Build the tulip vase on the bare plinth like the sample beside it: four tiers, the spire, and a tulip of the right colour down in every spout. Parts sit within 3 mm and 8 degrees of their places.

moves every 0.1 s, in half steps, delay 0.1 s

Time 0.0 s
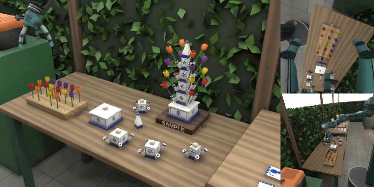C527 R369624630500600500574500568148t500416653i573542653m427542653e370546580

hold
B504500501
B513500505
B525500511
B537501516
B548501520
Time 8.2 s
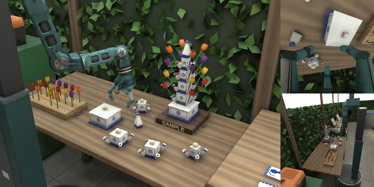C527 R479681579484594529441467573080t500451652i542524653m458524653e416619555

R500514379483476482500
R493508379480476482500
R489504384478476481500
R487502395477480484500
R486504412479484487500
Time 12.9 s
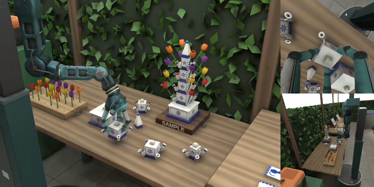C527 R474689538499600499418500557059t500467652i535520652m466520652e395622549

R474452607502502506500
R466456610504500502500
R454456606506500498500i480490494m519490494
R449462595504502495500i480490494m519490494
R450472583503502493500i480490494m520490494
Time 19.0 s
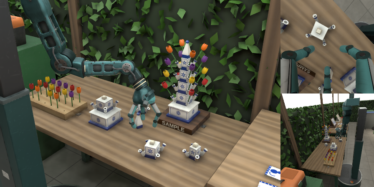C527 R505681527501599488409506542080t500452652i541524653m458525652e422618548

R535516430495494493500
R522518454497498495500
R510520476
R504516492
R502508499499498498500
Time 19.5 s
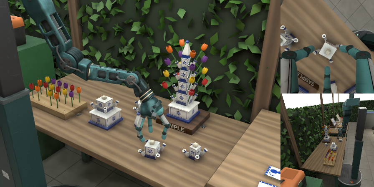C527 R512686513505599486408510539080t500452652i541524653m458525652e430615542

hold
R498502501
hold
hold
hold
R500508500t500505500i496498500m504498500
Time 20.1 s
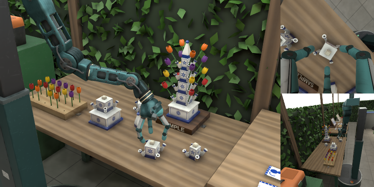C527 R512687513506599485408511538080t500452652i541524653m458525652e431615542

R498520501
R498532501t500500501i499500500m501500500
R498540501t500504500i494497499m506497499
R500536500t500501500i499499500m502499500
R502526499t500504499i495497499m505497499
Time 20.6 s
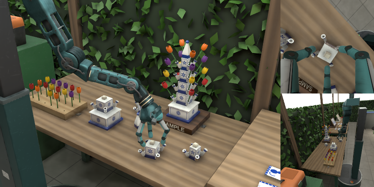C527 R512693513506599485408511538073t500455653i538522652m461523652e433614541

R502516499t500499500i501501500m499500500
R498510501
R498504501m498501501
hold
hold
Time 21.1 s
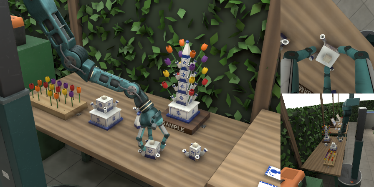C527 R512698513506599485408511538070t500456652i537521652m462522652e435613541

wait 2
Rt500505500i496498500m504497500
hold
Rt500505500m504497500
Rt500505500i496498500m505497500
Rt500505500i496498500m505497500
Rt500505500i501500500m505497500
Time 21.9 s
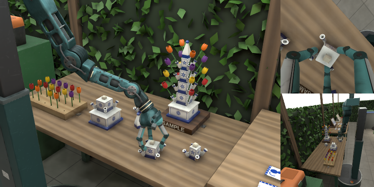C527 R512698513506599485408511538060t500462652i534519652m467519653e435613541

Rt500505500m501500500
Rt500505500
Rt500501500i498499500m502499499
Rt500505498i491495498m510494497
Rt500510496i484491495m516491494
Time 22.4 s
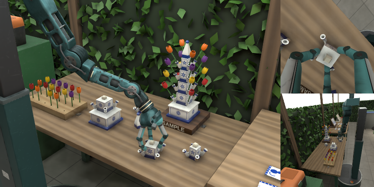C527 R512698513506599485408511538055t500468653i534520652m469518653e435613541

Rt500513495i481489494m519489493
R500496500
R500488500
R499476503
R497462509
